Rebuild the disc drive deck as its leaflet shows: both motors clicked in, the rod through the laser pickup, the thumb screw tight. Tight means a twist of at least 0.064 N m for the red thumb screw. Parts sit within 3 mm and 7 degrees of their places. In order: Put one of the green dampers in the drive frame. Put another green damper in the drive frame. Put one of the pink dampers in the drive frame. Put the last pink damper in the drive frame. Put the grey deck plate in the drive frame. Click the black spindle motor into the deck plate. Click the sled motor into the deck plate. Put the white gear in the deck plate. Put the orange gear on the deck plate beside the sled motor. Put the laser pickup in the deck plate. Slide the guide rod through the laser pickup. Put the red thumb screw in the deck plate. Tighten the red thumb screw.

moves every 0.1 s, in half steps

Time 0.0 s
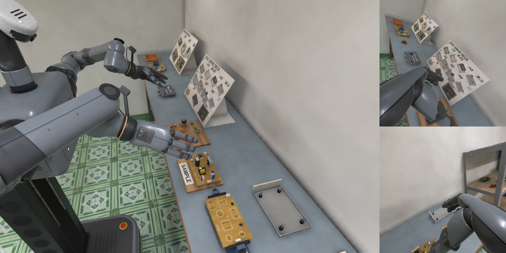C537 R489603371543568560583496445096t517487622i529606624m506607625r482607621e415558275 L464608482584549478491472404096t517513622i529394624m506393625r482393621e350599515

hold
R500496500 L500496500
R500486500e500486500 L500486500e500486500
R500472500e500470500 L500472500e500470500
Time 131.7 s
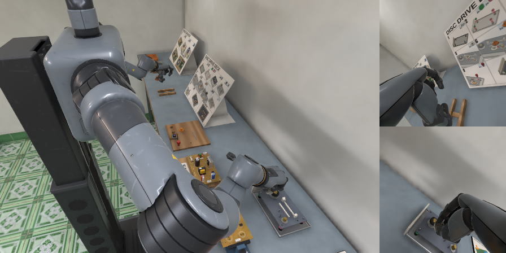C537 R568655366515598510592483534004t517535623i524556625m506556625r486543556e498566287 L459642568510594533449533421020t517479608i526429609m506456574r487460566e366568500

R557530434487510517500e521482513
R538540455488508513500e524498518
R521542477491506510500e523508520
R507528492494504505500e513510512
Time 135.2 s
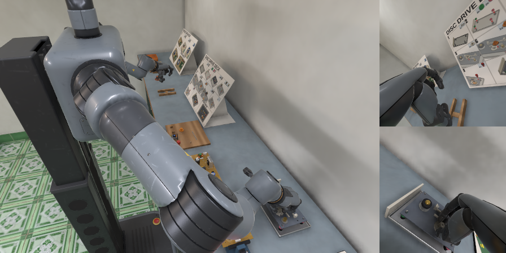C537 R575670358505600501595495531012t516531623i525559625m506560625r486543556e504570293 L459642568510594533449533421020t517479608i526429609m506456574r487460566e366568500

R500474500
R500456500t500501500i500502500m500501500r500499503
R498444499r500499505
R498454499t501501500i500502500m500501500r500499505
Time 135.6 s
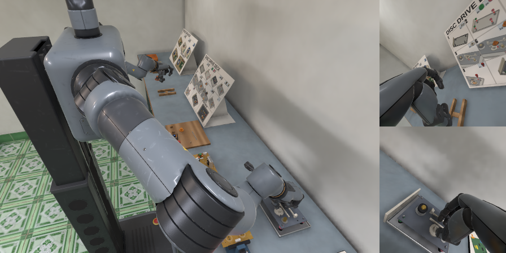C537 R575661358505600502595494531013t516531623i525561625m506561625r487542559e503564291 L459642568510594533449533421020t517479608i526429609m506456574r487460566e366568500

R500476500r500499506 L500500500
Ri500501500r500499505
Rr500499504
hold
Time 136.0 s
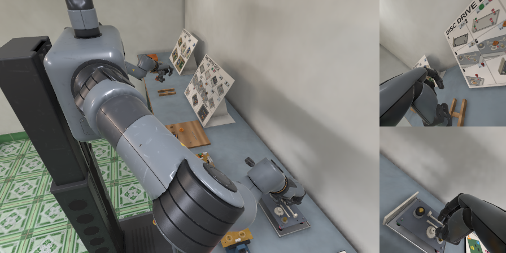C537 R575659358505600501595495531013t517532623i525562625m506562625r487540566e503562290 L459642568510594533449533421020t517479608i526429609m506456574r487460566e366568500

Rr500500501
hold
Rt500495501i501507502m500497498
Rt500482502i502521503m500487486
Rt500467501i503532501m500482468
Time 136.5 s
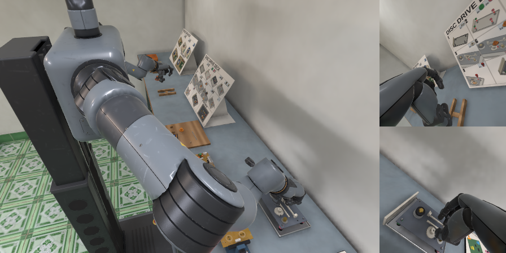C537 R575658358505600501595495531021t517526624i526570627m506557620r487540566e503562290 L459642568510594533449533421020t517479608i526429609m506456574r487460566e366568500

Rt500465499i503533498m500488460
Rt500472496i502523496m500496470
Ri501512497m500499485
Rm500499494
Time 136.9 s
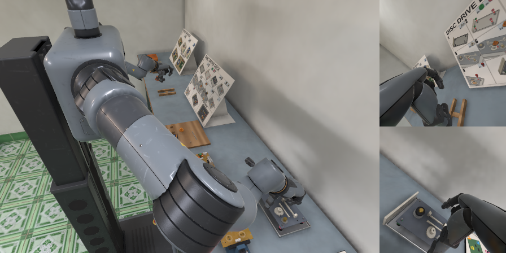C537 R575658358505600501595495531068t517489622i529604624m506544579r487540566e503562290 L459642568510594533449533421020t517479608i526429609m506456574r487460566e366568500

Rm500500495
hold
hold
R480490523504498495500t500510502i499492502
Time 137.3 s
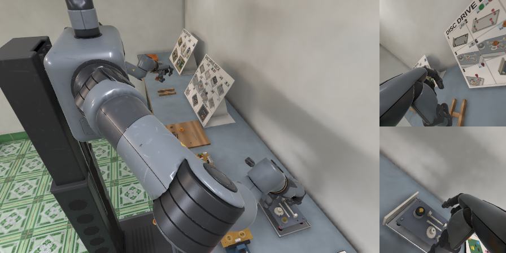C537 R575659358505600501595495531071t517487622i529606624m506544575r487540566e503562290 L459642568510594533449533421020t517479608i526429609m506456574r487460566e366568500

R460482549509498490500t500515502i499487502
R448486564512498487500t500517497i498485500
R444494569513496485500t500513493i499490497e494528500
R441500570512494487500t500512486i499491490
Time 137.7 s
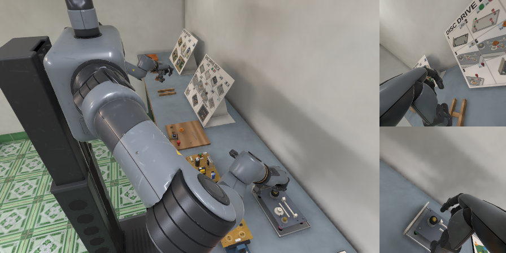C537 R565656371514599509593484532043t517506620i527589624m506544575r487540566e501566289 L458642568510594533449533421020t517479608i526429609m506456574r487460566e366568500

R444502569512496489500t500511487i499489484
R444502569512496489500t500510491i499489487
R443500571510496488500t500510496i499490493
R443502571507496492500t500510499i499490499e508546523
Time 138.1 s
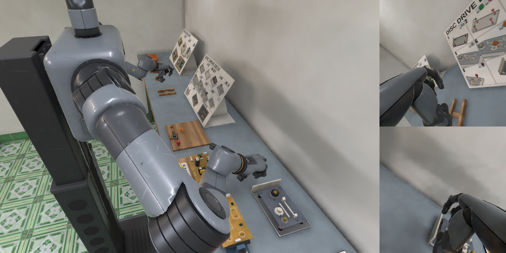C537 R554656386522596518590473533023t517519608i527575609m506544575r487540566e500576291 L459642568510594533449533421020t517479608i526429609m506456574r487460566e366568500

R445502571506496495500t500511500i499488500e514542529
R447502572501496498500t500499500i500499500
R447500572500496500500t501500499i500499498m500500498r500500498
R445500571500496500500t501497500i500497500m500500501r500500501
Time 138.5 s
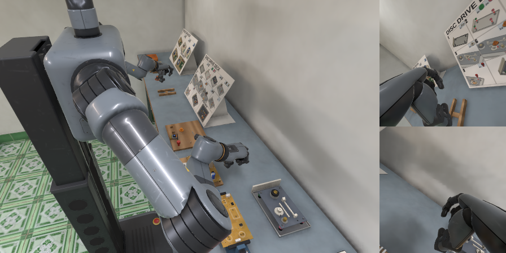C537 R542656402524595520589470535014t517525607i526568609m506544574r487540566e503586299 L459642568510594533449533421020t517479608i526429609m506456574r487460566e366568500

R443500571498496499500t500502500m500500501r500500501e514548550
R443500571498496499500t500504501r500500501e515546555
R445502571498494501500e512546558
R447502572t500502500e506546562
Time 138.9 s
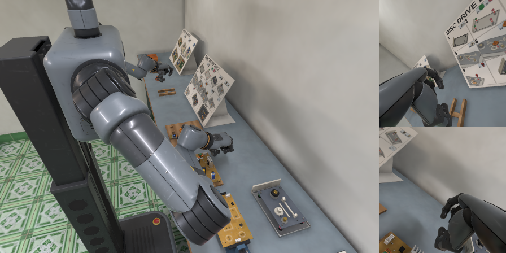C537 R530656417523595520587471539009t518528608i525563609m506544575r487540567e505596310 L459642568510594533449533421020t517479608i526429609m506456574r487460566e366568500

R447500572500496500500t500500499i500497499m500500499r500500499e503544566
R445500571500496500500i500499500m500499500r500500501e500542569
R443500571500496500500i500499500m500500499r500500501e497540572
R445500571498496499500t500503499i500498499m500500499r500500499e495536574
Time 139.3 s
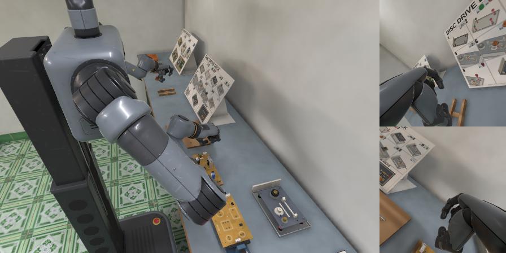C537 R520656431523595520587471541008t518528607i525562609m506543575r487540567e506605325 L459642568510594533449533421020t517479608i526429609m506456574r487460566e366568500

R445500571498496501500t500502500i500501500m500501500r500500499e492534577
R445500573496496505500m500500501e489528578
R447500574494496507500e486524581
R447498572491496510500r500500501e483518585
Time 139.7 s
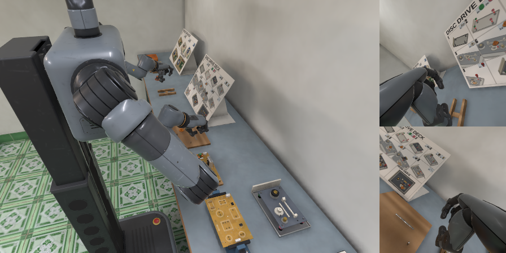C537 R506656448520596518586474544006t518530607i525562609m506544575r487540566e503612342 L459642568510594533449533421020t517479608i526429609m506456574r487460566e366568500

R447500572488496511500e479514585
R449502572488496513500e476510587
R449508572488496513500e473506584
R451520567488496513500e468502578
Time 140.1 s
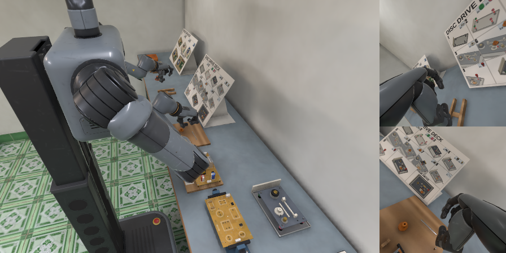C537 R495657464511599509586486549006t518530607i525563609m506544575r487540567e498614361 L459642568510594533449533421020t517479608i526429609m506456574r487460566e366568500

R458532558488496513500
R471542541490496514500
R485544523493496510500e491494529
R495528509e504492514
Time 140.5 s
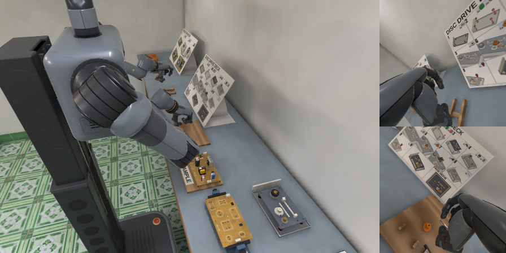C537 R488665473502600501586498552006t518530607i525563609m506544575r487540567e493614372 L458642569510594533449533421020t517479608i526429609m506456574r487460566e366568500

R501510502499500502500e505496504
hold
hold
R491520508e503492511
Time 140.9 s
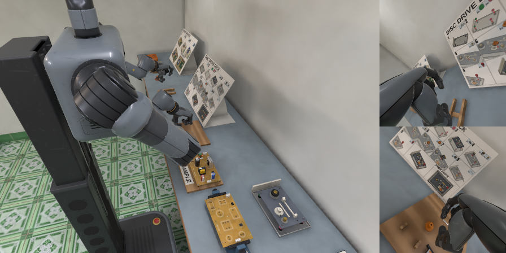C537 R488666473501600500586499552006t518530607i525563609m506544575r487540567e493613373 L459642568510594533449533421020t517479608i526429609m506456574r487460566e366568500

R487540517502498501500e503486524
R492540514e508482523
R499532504e512482514
R500516500e510490507
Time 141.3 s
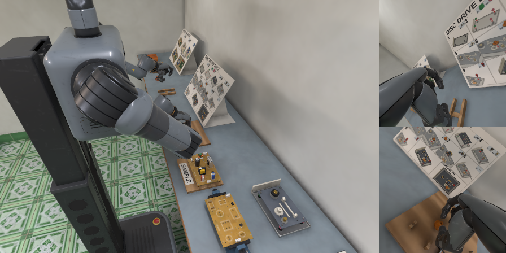C537 R486674476501600501585499552006t518530607i525563609m506544575r487540567e495610377 L459642569510594533449533421020t517479608i526429609m506456574r487460566e366568500

hold
R501500498
hold
R500500500
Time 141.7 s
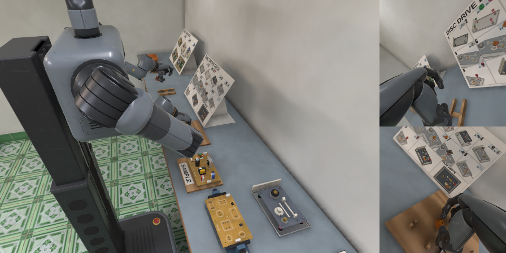C537 R486675476501600501585499552006t518530607i525563609m506544575r487540567e495609377 L459642568510594533449533421020t517479608i526429609m506456574r487460566e366568500

Rt500502500i500498500
Rt500504500i500495500
hold
Rt500503500i500495500
Rt500502500i500495500
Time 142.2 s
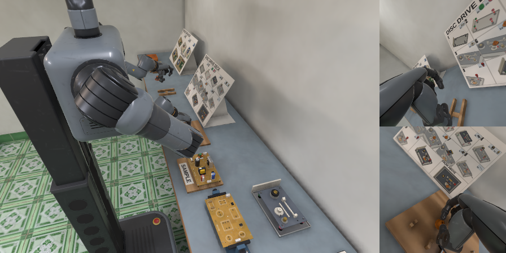C537 R486675476501600501585499552001t518534607i525558609m506544575r487540567e495609378 L459642568510594533449533421020t517479608i526429609m506456574r487460566e366568500

Rt500499500i500499499r500500499
Rt500502499i500498498m500500498r500500498
Rt501505498i500496497m500500497r500500497
R500498500t501505498r500500497
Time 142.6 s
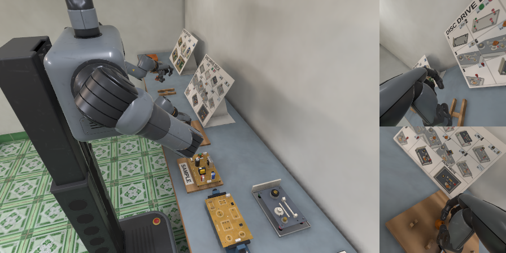C537 R486675476501600501585499552000t517534607i525556608m506544573r487540565e495609378 L459642568510594533449533421020t517479608i526429609m506456574r487460566e366568500

R500488500t501506498i500495498m500500497r500500497
R500474500m500500497r500500497
R501464498i500494498m500500497r500500497e520482504
R500460500m500500497r500500497e529472509
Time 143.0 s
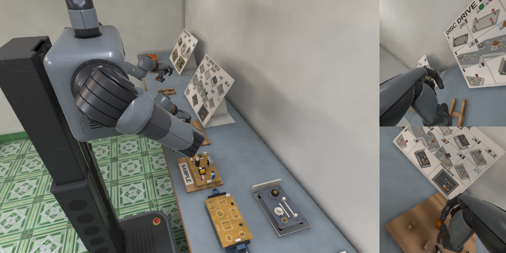C537 R486670476500600501585499552000t517535607i525556609m506544570r487540561e497608378 L459642568510594533449533421020t517479608i526429609m506456574r487460566e366568500

R500474500e521478508
Rt501506498m500500497r500501497
hold
Rm500500497
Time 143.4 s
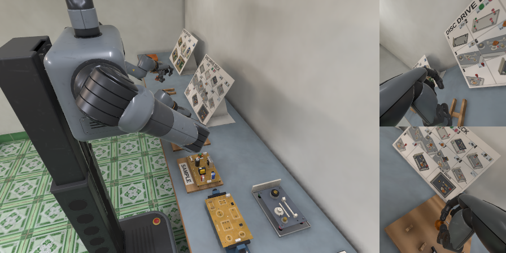C537 R486667476501600501585499552000t517535607i525556609m506544566r487541558e500605379 L459642569510594533449533421020t517479608i526429609m506456574r487460566e366568500

R501494498t502506497i500494496r500501499
R508468488504504495500
R516442475509506490500m500501498r500501499
R531442451512508487500
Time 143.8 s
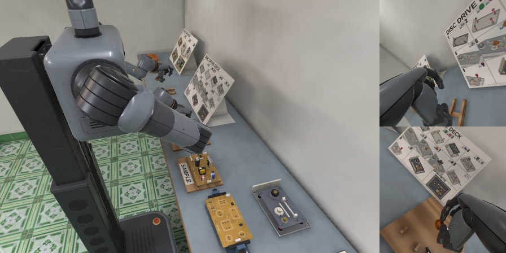C537 R488661473504600504586494550000t517535607i525556609m506544564r487542557e502605376 L459642569510594533449533421020t517479608i526429609m506456574r487460566e366568500

R549456427513510485500e545492428
R557476413515510486500e547490414
R563490408514510488500e539490405
R563500408512510489500e529488402
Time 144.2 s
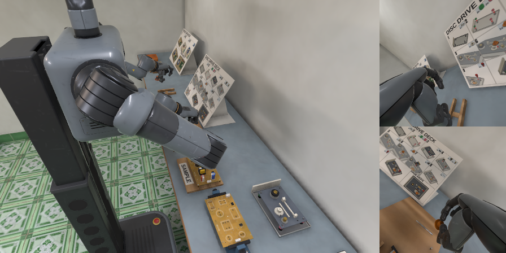C537 R500654457515598514588481543000t517535607i525556609m506545563r486542556e511603358 L459642568510594533449533421020t517479608i526429609m506456574r487460566e366568500

R563502408512510489500e523482402
R562502410509510492500e520476406
R562502410505510497500e515470406
R564500411502510501500e509464409
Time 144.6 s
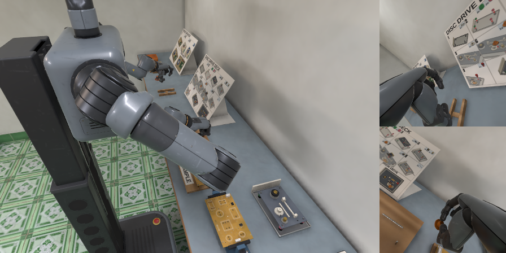C537 R513654437521596520590473535000t517535607i525556609m506545563r486542556e516598337 L459642568510594533449533421020t517479608i526429609m506456574r487460566e366568500

R564500411499510502500e502460409
R564500413501510502500e497456412
R564500413502510501500e494452415
R564500411502510501500e489450419
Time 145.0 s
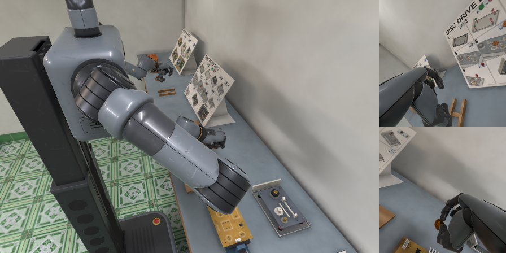C537 R527654418521596519593474528000t517535607i525556609m506545563r486542556e516588318 L459642568510594533449533421020t517479608i526429609m506456574r487460566e366568500

R564500411502510501500e483448424
R564498411501510502500e479446431
R562498412501508502500e475446436
R564500413502508501500e473446442
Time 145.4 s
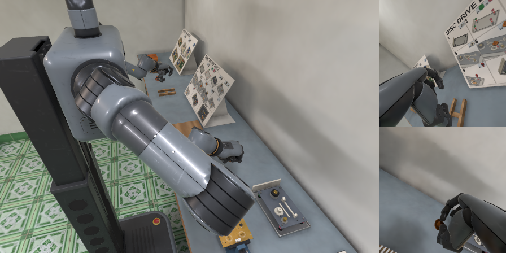C537 R541654399521596519595475521000t517535607i525556609m506545563r486542556e511577303 L459642568510594533449533421020t517479608i526429609m506456574r487460566e366568500

R564500413502510501500
R564498413499510504500
R564500411496510507500
R566500411493510510500e483448474
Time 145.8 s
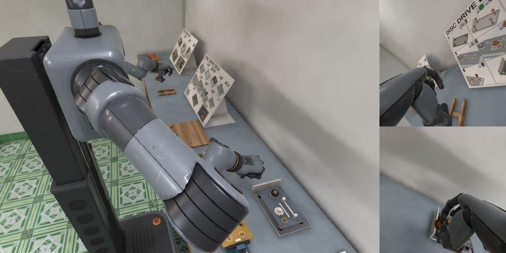C537 R555654380519597517597478514000t517535607i525556609m506545563r486542556e505566293 L459642568510594533449533421020t517479608i526429609m506456574r487460566e366568500

R566500413492510514500
R567500416489510516500
R564506417487510515500
R555524427488510513500
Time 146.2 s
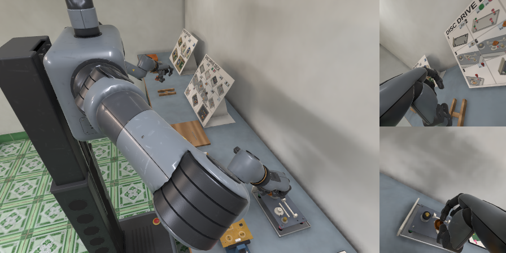C537 R568655361509599508599490509000t517535607i525556609m506545563r486542556e503558290 L459642568510594533449533421020t517479608i526429609m506456574r487460566e366568500

R547540441488508513500
R530550463490506512500e525512522
R516546480491506508500e523514521
R506528493e511514512
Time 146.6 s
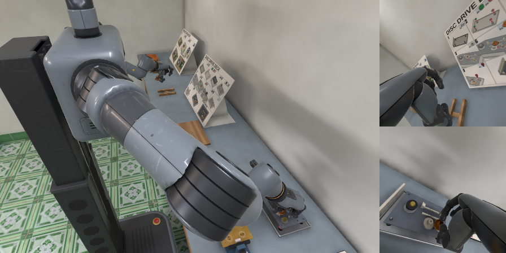C537 R575665351501600501600499504000t517535607i525556609m506545563r486542556e507560294 L459642568510594533449533421020t517479608i526429609m506456574r487460566e366568500

hold
hold
hold
R502502499499500510500
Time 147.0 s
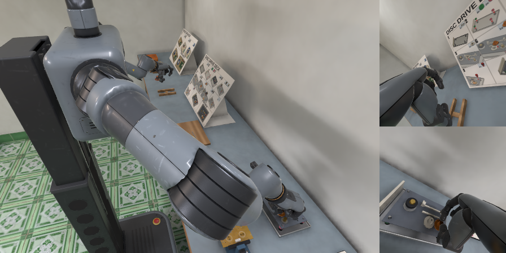C537 R575666351501600500600499503000t517535607i525556609m506545563r486542556e508561294 L458642568510594533449533421020t517479608i526429609m506456574r487460566e366568500

R504504499497500516500
R504502501497500511500
R502504501
R501506498
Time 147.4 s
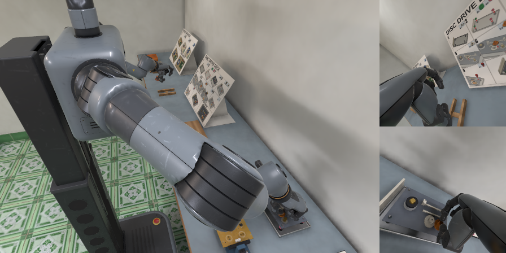C537 R576667351493600498600507503000t517535607i525556609m506545563r486542556e510560296 L459642569510594533449533421020t517479608i526429609m506456574r487460566e366568500

R499508498
R498508499
R500508500
hold
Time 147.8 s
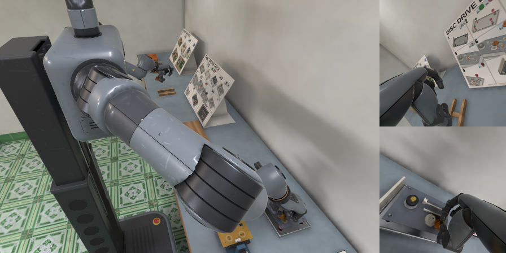C537 R576669351493600498600507503000t517535608i525556609m506545563r486542556e510561297 L459642568510594533449533421020t517479608i526429609m506456574r487460566e366568500

hold
hold
R500506500
R500510500
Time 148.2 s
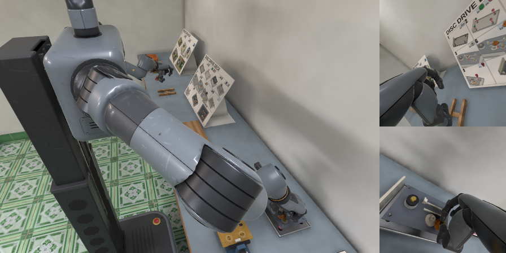C537 R576669351493600498600507503000t517535608i525556609m506545563r486542556e510562297 L459642568510594533449533421020t517479608i526429609m506456574r487460566e366568500

R500512500
R500512500
R501508498
hold
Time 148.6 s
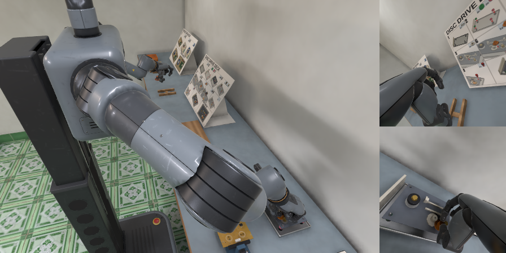C537 R576671351494600498600506503000t517534607i525556608m506545563r486542556e510563297 L458642569510594533449533421020t517479608i526429609m506456574r487460566e366568500

hold
Rt502505498i500496498
Rt501502499i500499499
Rt500499500i500501500
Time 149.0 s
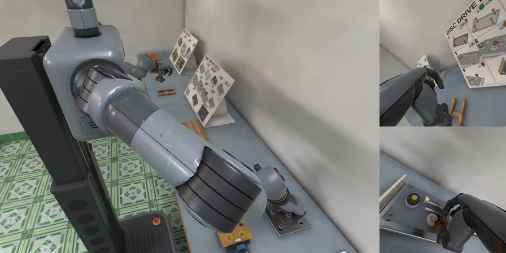C537 R576671351494600498600507503000t517534607i525556608m506545563r486542556e510563297 L458642569510594533449533421020t517479608i526429609m506456574r487460566e366568500

Rt500498500
Rt500497500i500502500
Rt500497500i500503500
Rt500497500i500503500
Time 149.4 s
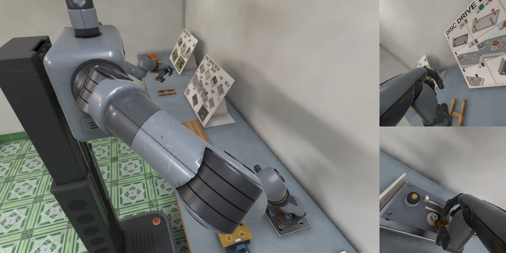C537 R576672351493600498600507503004t517531607i525559608m506545563r486542556e510563297 L459642568510594533449533421020t517479608i526429609m506456574r487460566e366568500

Rt500499500i500503500m500499502r500499502
R500498500t500500501m500499507r500499505
R500492500i500502501m500499509r500498506
R500484500m500499507r500498506
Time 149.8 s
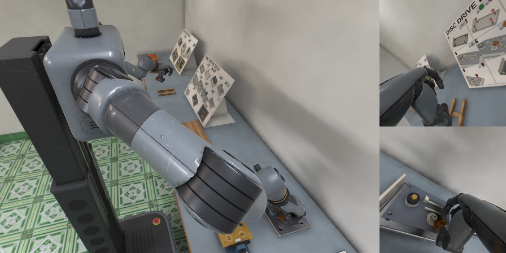C537 R576670351493600498600507503005t517531608i525561609m506543571r487541562e510563297 L459642568510594533449533421020t517479608i526429609m506456574r487460566e366568500

R500476500m500500505r500499505
R499474502
R499484502m500501502r500500502
Rr500500501
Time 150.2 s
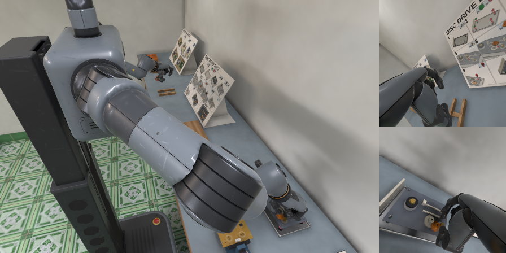C537 R575666351493600498600507503005t517531608i525562609m506544574r487540566e509560296 L459642568510594533449533421020t517479608i526429609m506456574r487460566e366568500

hold
R501500498
hold
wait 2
Re488516490
